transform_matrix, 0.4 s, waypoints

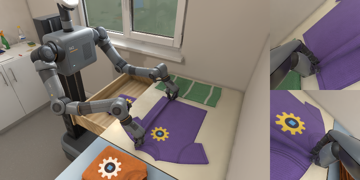R 668 -182 153, 0 0 -100, 100 0 0, 0, tips 17 35 124, 24 50 125, 6 50 125, -13 47 121. L 667 252 152, 0 0 -100, -100 0 0, 0, tips 16 -35 124, 24 -51 125, 6 -52 125, -13 -48 121. Base. Camera 998 -703 911, -45 69 -57, 84 54 -2
right matrix: -0.001 1.000 -0.005 0.668 1.000 0.001 0.002 -0.182 0.002 -0.005 -1.000 0.153; gripper: 0.000; thumb: 0.017 0.035 0.124; index: 0.024 0.050 0.125; middle: 0.006 0.050 0.125; ring: -0.013 0.047 0.121
left matrix: 0.000 -1.000 -0.004 0.667 -1.000 0.000 -0.001 0.252 0.001 0.004 -1.000 0.152; gripper: 0.000; thumb: 0.016 -0.035 0.124; index: 0.024 -0.051 0.125; middle: 0.006 -0.052 0.125; ring: -0.013 -0.048 0.121
base: 0.000 0.000 0.000

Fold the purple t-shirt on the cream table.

right matrix: -0.001 1.000 0.000 0.682 1.000 0.001 0.000 -0.185 0.000 0.000 -1.000 0.193; thumb: 0.023 0.075 0.102; index: 0.022 0.025 0.112; middle: 0.006 0.038 0.118
left matrix: 0.005 -1.000 0.000 0.675 -1.000 -0.005 -0.002 0.258 0.002 0.000 -1.000 0.192; thumb: 0.023 -0.078 0.102; index: 0.022 -0.026 0.112; middle: 0.006 -0.039 0.118; ring: -0.012 -0.048 0.121
